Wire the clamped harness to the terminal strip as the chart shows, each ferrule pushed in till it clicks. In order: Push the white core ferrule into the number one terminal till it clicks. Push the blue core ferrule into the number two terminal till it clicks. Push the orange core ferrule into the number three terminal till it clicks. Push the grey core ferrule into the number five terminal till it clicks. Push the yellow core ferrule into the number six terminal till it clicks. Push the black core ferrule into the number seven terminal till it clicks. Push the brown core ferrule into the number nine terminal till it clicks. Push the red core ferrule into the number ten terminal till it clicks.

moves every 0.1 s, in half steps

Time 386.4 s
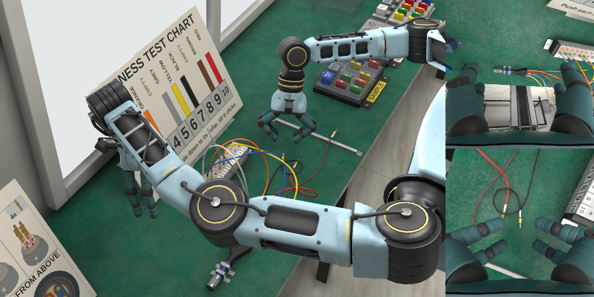C544 R540767529495592461401500513035t519475610i519525610m481526610r481475610e619709553 L469737465534594496534492594112t519566631i519434631m481434631r481566631e501692410

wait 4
R501500496
hold
hold
hold
R501510487513494501500t500505499i500495499m500495499r500505499
R502522479525486500500t500511499i500489499m500489499r500511499
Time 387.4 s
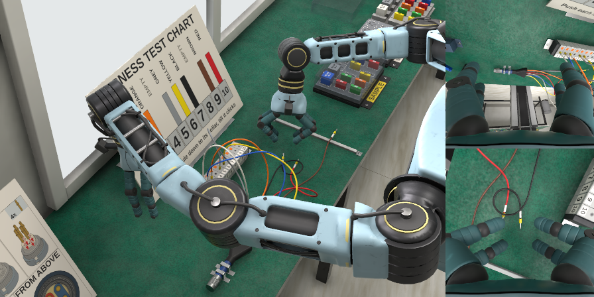C544 R540767529495592462401501513034t519475610i519525610m481525610r481475610e618709553 L469737465534594496534492594112t519566631i519434631m481434631r481566631e501692410

R500530472535482499500t500511500i500489500m500489500r500511500
R500534469538480499500t500502499i500496498m500497498r500504498
R500536469540480500500t500508495i500487492m500488492r500513492
R500538469537482500500t500503498i500495497m500495497r500505497
R500536472528486500500t500508496i500490494m500489494r500511494
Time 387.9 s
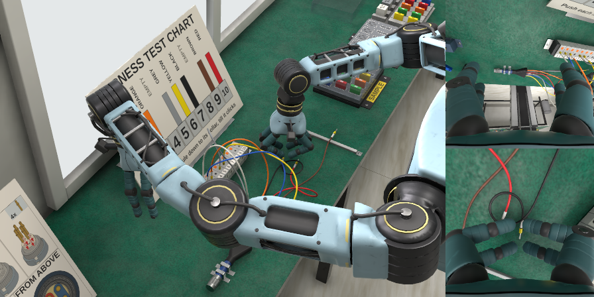C544 R540775524500599487400499499005t519489606i519510605m481510605r481490605e613711551 L469737465534594496534492594112t519566631i519434631m481434631r481566631e501692410

R500536477t500498503i500503504m500503504r500497504
R500532483
R500528489r500494505
R501520493t500499501i500503502
Rm500501501
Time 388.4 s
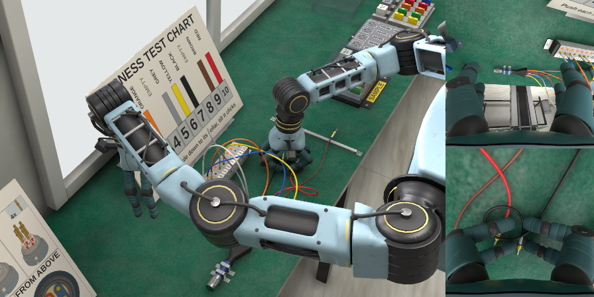C544 R539781521500600494400500496009t519487609i519512608m481513608r481488609e611713549 L469737465534594496534492594112t519566631i519434631m481434631r481566631e501692410

hold
hold
hold
Rm500501502
Rr500498502
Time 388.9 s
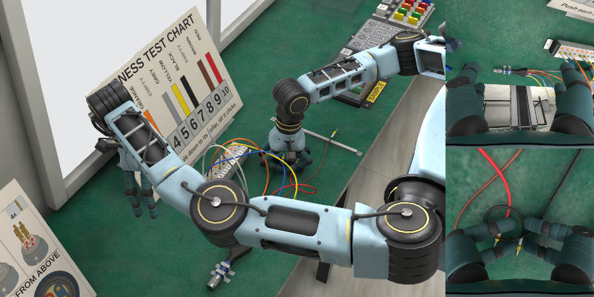C544 R539781521500600494400500496010t519487609i519513609m481513608r481488608e611714549 L469737465534594496534492594112t519566631i519434631m481434631r481566631e501692410

hold
hold
Rt500505500i500496500m500496501r500503501
Rr500504501
Rt500505500i500495500m500496501
